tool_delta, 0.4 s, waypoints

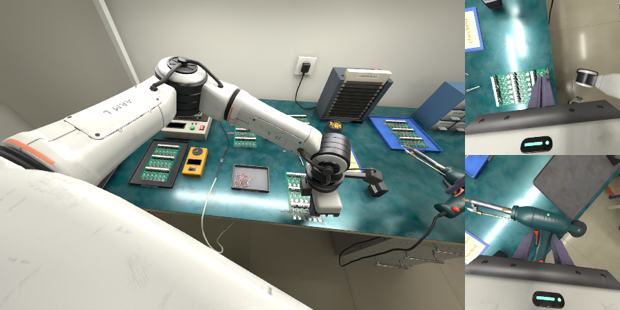R 628 420 205, 20 98 0, 44 -9 -89, 44. L 242 487 195, 24 97 -3, -10 0 -100, 1. Base. Head 27 50. Camera 521, 0 76 64, 100 0 0

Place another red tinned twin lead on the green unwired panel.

R507498548504489527490 L500500500500500500501 B500500500 E499500
